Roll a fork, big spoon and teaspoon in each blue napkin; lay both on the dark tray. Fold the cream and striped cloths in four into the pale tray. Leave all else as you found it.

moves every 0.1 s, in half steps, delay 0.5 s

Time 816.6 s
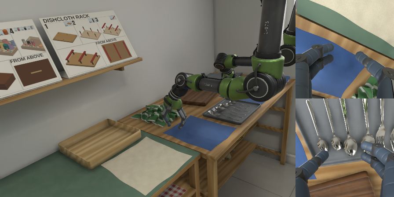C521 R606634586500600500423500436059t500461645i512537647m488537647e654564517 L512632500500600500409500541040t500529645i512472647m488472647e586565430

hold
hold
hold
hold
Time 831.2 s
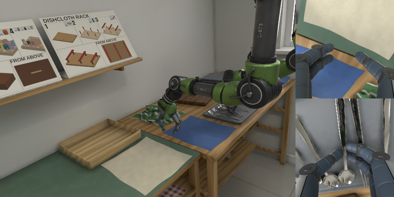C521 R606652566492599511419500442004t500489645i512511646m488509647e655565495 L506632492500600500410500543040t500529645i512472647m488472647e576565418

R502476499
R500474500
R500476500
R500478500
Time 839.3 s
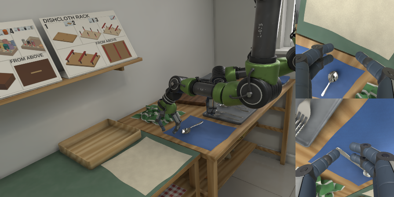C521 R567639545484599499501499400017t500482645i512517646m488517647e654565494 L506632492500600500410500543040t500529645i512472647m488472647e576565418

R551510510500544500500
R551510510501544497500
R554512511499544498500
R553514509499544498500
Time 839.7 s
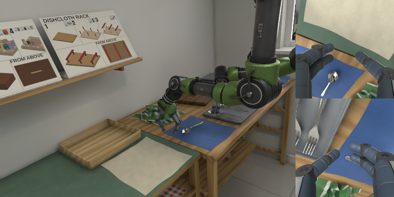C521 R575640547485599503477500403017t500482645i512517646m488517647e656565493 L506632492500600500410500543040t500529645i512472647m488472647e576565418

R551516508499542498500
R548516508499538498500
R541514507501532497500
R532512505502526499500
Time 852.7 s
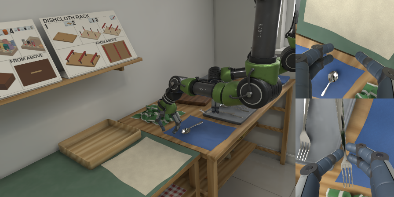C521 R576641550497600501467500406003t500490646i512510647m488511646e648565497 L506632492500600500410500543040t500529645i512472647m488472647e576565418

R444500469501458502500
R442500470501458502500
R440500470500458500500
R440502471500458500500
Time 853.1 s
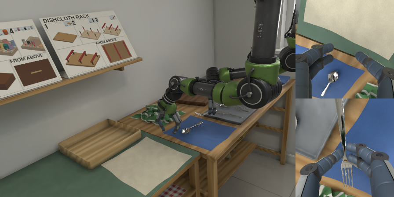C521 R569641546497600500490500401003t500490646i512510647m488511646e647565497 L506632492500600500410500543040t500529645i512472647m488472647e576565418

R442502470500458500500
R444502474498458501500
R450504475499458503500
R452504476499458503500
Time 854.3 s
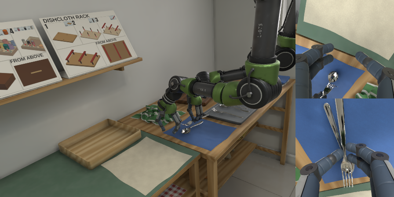C521 R543643533497600498556500417003t500490646i512510647m488511646e635563499 L506632492500600500410500543040t500529645i512472647m488472647e576565418

hold
R502498499500500500500
R502498499
hold
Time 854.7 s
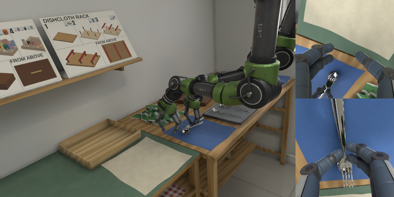C521 R540647531497600498568500427003t500490646i512510647m488511646e632562500 L506632492500600500410500543040t500529645i512472647m488472647e576565418

hold
Rt500504498i500496498m500497499
Rt500501500i500499500m500499500
Rt500499500i500501500m500501500
Rt500498500i500502500m500502500
Rt500497500i500503500m500504500
Rt500494500i500505500m500505500
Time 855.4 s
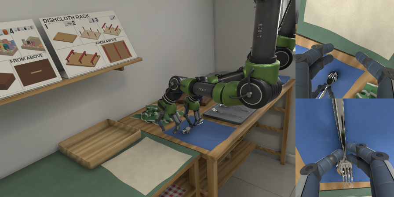C521 R539649531497600497570500428003t500490646i512510647m488511646e632562500 L506632492500600500410500543040t500529645i512472647m488472647e576565418

Rm500503500
hold
hold
hold
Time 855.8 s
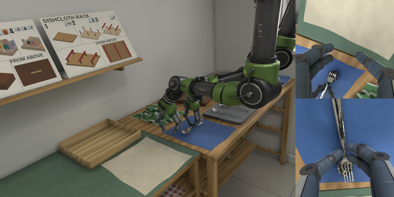C521 R539649531497600497570500428005t500489646i512511647m488511646e632562500 L506632492500600500410500543040t500529645i512472647m488472647e576565418

hold
hold
R505482502
R509464504
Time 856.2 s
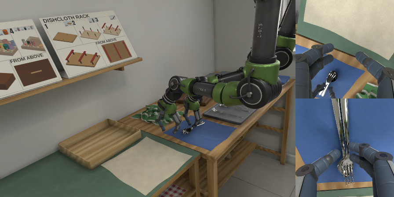C521 R539649531497600497570500428016t500483646i512516647m488515646e632562500 L506632492500600500410500543040t500529645i512472647m488472647e576565418

R518458511500510500500
R528464517500520500500
R539472524500530500500
R549478530500538500500
R557482537501542502500
R565486542501546502500
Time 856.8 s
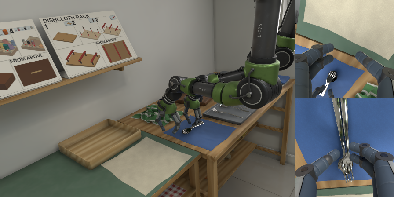C521 R540646532497600497569500428016t500483646i512516647m488515646e633562500 L506632492500600500410500543040t500529645i512472647m488472647e576565418

R572488547501546502500
R577488551500546500500
R580490554500544500500
R583492554500544500500
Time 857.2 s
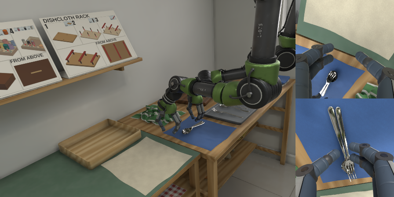C521 R546641536497600498557500418016t500483646i512516647m488515646e637563499 L506632492500600500410500543040t500529645i512472647m488472647e576565418

R586494555501544502500
R586494555501546502500
R585496558501546502500
R584496556501546502500
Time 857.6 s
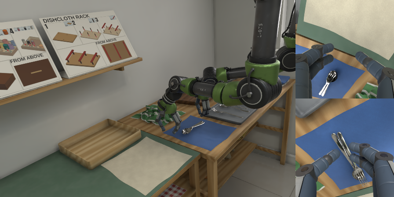C521 R557639544495600499534500406016t500483646i512516647m488515646e644565498 L506632492500600500410500543040t500529645i512472647m488472647e576565418

R584498556500544500500
R585498553500544500500
R589500556500544500500
R592500558501546502500
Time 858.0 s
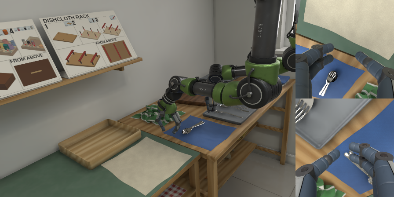C521 R570638553494600500510500401016t500483646i512516647m488515646e650565496 L506632492500600500410500543040t500529645i512472647m488472647e576565418

R596502561503546501500
R599504562503546501500
R599506562502546499500
R595506559502546499500
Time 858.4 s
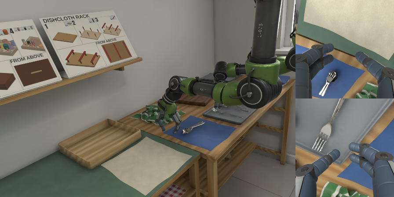C521 R583638562493600501485500401016t500483646i512516647m488515646e653565495 L506632492500600500410500543040t500529645i512472647m488472647e576565418

R587508557502544499500
R580510554502544499500
R568512547500542500500
R554516539501540502500
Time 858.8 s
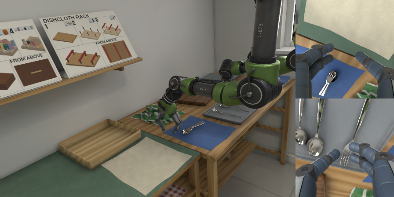C521 R598639572493600503461500408016t500483646i512516647m488515646e655565494 L506632492500600500410500543040t500529645i512472647m488472647e576565418

R538526527500532500500
R524534519502524499500
R512528509502514499500
R506518503
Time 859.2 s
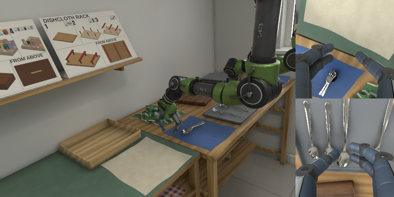C521 R612640582494600505439500421016t500483646i512516647m488515646e654565496 L506632492500600500410500543040t500529645i512472647m488472647e576565418

hold
hold
hold
R499502498
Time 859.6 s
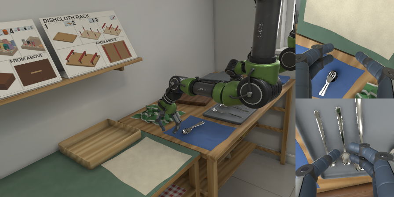C521 R618645587494600506426500433016t500483646i512516647m488515646e652565500 L506632492500600500410500543040t500529645i512472647m488472647e576565418

R499504498498498501500
R499510498498496501500
R499512498498496501500
R499516498498494501500
R499518498498494501500
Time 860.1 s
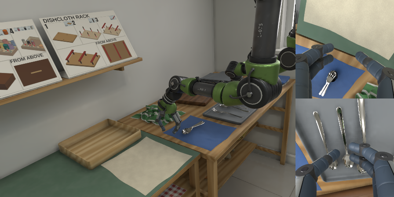C521 R619646587495600507425500434016t500483646i512516647m488515646e651565501 L506632492500600500410500543040t500529645i512472647m488472647e576565418

R499518498496494500500
R500516500497494502500
R500514500
R500510500498496501500
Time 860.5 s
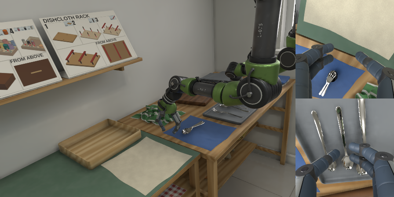C521 R618648587494600506426500433016t500483646i512516647m488515646e651565501 L506632492500600500410500543040t500529645i512472647m488472647e576565418

hold
hold
hold
R501500497t500505500i500495500m500496500
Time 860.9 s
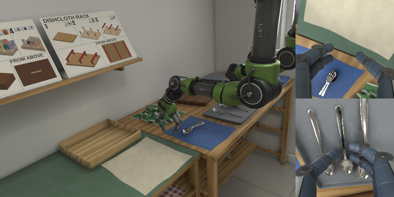C521 R618651587493600504428498430016t500483646i512516647m488515646e650565503 L506632492500600500410500543040t500529645i512472647m488472647e576565418

Rt500506500i500494500m500495500
Ri500494500
Rt500506500i500494500m500495500
Rt500506500i500494500m500495500
Rt500501500i500494500m500495500
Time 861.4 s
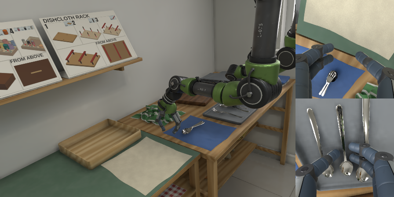C521 R618652587493600503429497429016t500483646i512516647m488515646e650565503 L506632492500600500410500543040t500529645i512472647m488472647e576565418

Rt500503498i500497498m500498499
Rt500507497i500495497m500496498
Rt500508496m500497498
Rt500507497i500495498m500496498
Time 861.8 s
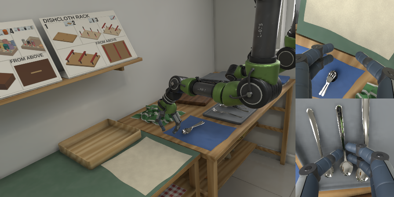C521 R618652587493600503429497429004t500489646i512510647m488511647e650565503 L506632492500600500410500543040t500529645i512472647m488472647e576565418

hold
hold
R502496499
R502494499
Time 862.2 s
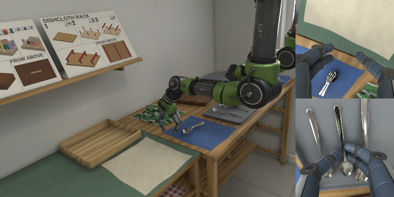C521 R618652587493600503429497429002t500489646i512508647m488509647e650565503 L506632492500600500410500543040t500529645i512472647m488472647e576565418

R502490499
R500486500
R499482498
R499480498
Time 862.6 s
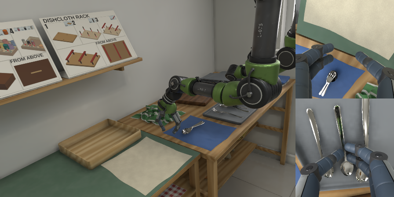C521 R618652587493600503429497429001t500491645i512509647m488509647e650565503 L506632492500600500410500543040t500529645i512472647m488472647e576565418

R501478497
R502480499
R502480499
R502482499
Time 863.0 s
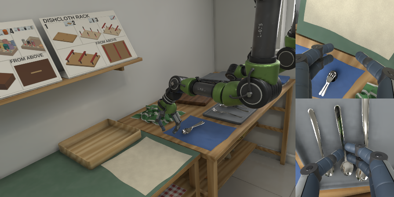C521 R618651587493600503429497429001t500491645i512509647m488509647e650565503 L506632492500600500410500543040t500529645i512472647m488472647e576565418

R501486497
R501488497
hold
hold
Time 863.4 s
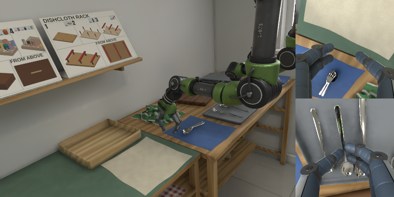C521 R618648587493600503429497429001t500491645i512509647m488509647e651565502 L506632492500600500410500543040t500529645i512472647m488472647e576565418

hold
hold
R493496492500496500500
R484494484502490499500
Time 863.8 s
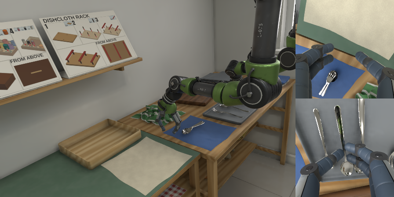C521 R618646587493600503429497429001t500491645i512509647m488509647e651565501 L506632492500600500410500543040t500529645i512472647m488472647e576565418

R471492473502484499500
R462490464502478499500
R452488458500474500500
R446488452500472500500
R443488452501470502500
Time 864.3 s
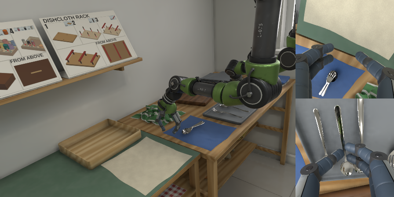C521 R617645587493600503430497429001t500491645i512509647m488509647e651565501 L506632492500600500410500543040t500529645i512472647m488472647e576565418

R442488450503470501500
R443490452503468501500
R443490452500468500500t500505498i500494498m500494498
R441490453500468500500
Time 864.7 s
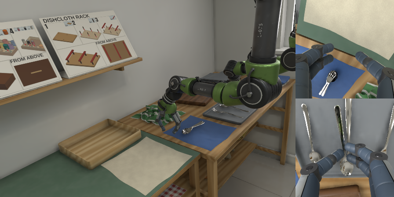C521 R611644581494600503439498421001t500491645i512509647m488509647e652565498 L506632492500600500410500543040t500529645i512472647m488472647e576565418

R440492454500470500500
R440494454500470500500
R440494454500470500500
R440494454500468500500
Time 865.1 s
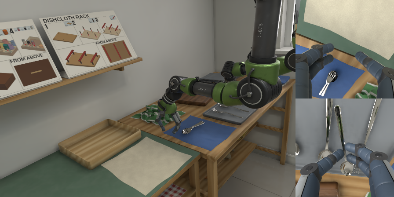C521 R602642573493600503453499412001t500491645i512509647m488509647e654565495 L506632492500600500410500543040t500529645i512472647m488472647e576565418

R441496453501468502500
R440496454501468502500
R437498453501466502500
R434498452500464500500
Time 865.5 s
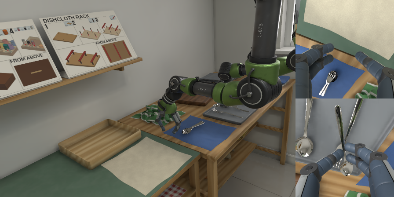C521 R592641566494600502469500405001t500490645i512509647m488509647e655565494 L506632492500600500410500543040t500529645i512472647m488472647e576565418

R432500451500464500500
R430500452500464500500
R429500450500464500500
R427500451498464501500
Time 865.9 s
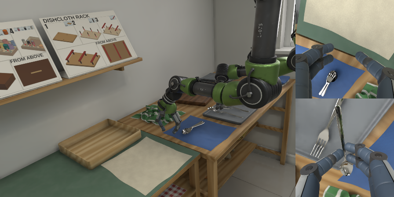C521 R582641559493600501487500401001t500490645i512509647m488509647e655565494 L506632492500600500410500543040t500529645i512472647m488472647e576565418

R426500450498464501500
R427500451498464501500
R428502453500464500500
R430502457501464502500
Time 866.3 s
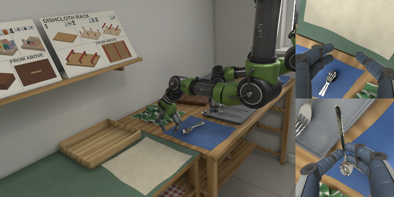C521 R571641551494600500507501400001t500490645i512508647m488509647e652565496 L506632492500600500410500543040t500529645i512472647m488472647e576565418

R433502457501464502500
R438502459498464501500
R443502463498464501500
R449504466498464501500
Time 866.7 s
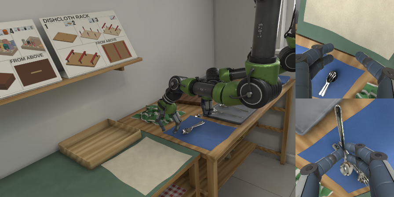C521 R559641543494600498526500404001t500490645i512508647m488509647e647565497 L506632492500600500410500543040t500529645i512472647m488472647e576565418

R455506473499464503500
R462514478500468500500
R471522482500474500500
R479530487500480500500
